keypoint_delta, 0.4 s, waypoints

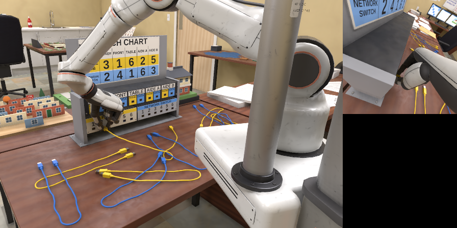R -259 432 988, -14 97 19, 79 0 62, 1, tips 21 50 177, 23 81 179, 9 64 89, -14 62 79, -32 60 72. Base. Camera 508, 1 36 93, 100 -2 0

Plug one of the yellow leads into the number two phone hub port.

R495500502506500505500500498t503516494i502483494m500500499r500500499l501500500 B500500500
